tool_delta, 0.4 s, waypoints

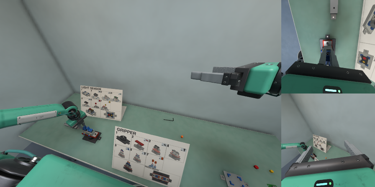R 201 130 256, -51 32 80, 86 11 51, 110. L -440 645 387, -1 100 1, 45 0 89, 13. Base. Head 15 40. Camera 1637, 0 64 77, 100 0 0

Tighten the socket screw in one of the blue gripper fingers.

R500500500500500500500 L499497500500500450500 B500500500
